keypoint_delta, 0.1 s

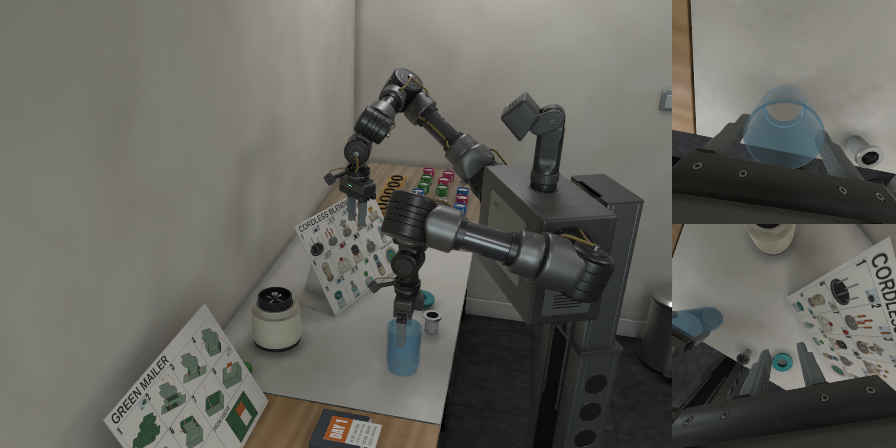R 59 769 1716, 0 100 0, -57 0 82, 36. L 180 977 1458, 0 100 0, 26 1 97, 91. Base. Camera 1092, 0 42 91, 100 0 0

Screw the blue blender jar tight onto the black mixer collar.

R500500500 L500495499496499492504499510 B500500500
